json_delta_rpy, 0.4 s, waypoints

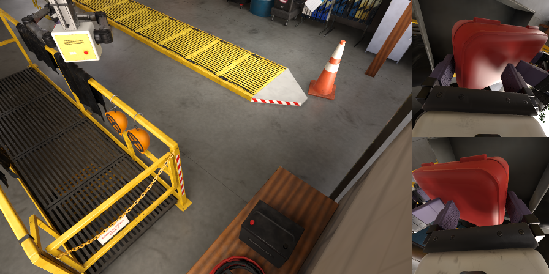R 478 237 186, 35 33 -88, -64 -60 -48, 94. L 576 330 187, -34 -33 -88, -64 -61 48, 94. Base. Camera -2151 -852 1363, 65 -8 -76, -12 -99 -1

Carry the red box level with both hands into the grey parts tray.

{"right": {"position": {"x": -4.7, "y": -7.0, "z": -59.7}, "rotation": {"roll": 0.9, "pitch": -0.6, "yaw": -2.5}}, "left": {"position": {"x": -8.5, "y": -17.8, "z": -60.6}, "rotation": {"roll": -1.2, "pitch": 1.2, "yaw": -2.8}}}
